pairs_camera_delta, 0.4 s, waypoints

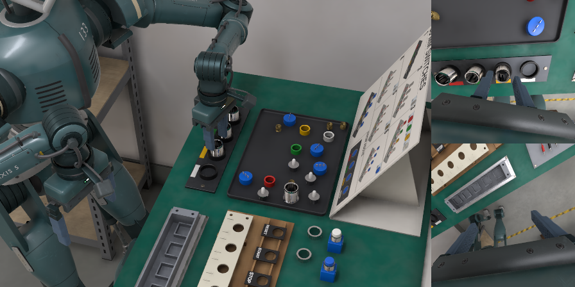R -227 128 1273, 4 73 68, -57 58 -58, 110. L 2 -12 1670, 5 73 68, -56 59 -59, 41. Base. Camera 1195, -4 -73 -68

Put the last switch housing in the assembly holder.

R: position x=+0 y=+0 z=+0 | L: position x=+113 y=+60 z=-80 rotation rx=+0.1 ry=-0.1 rz=+0.0
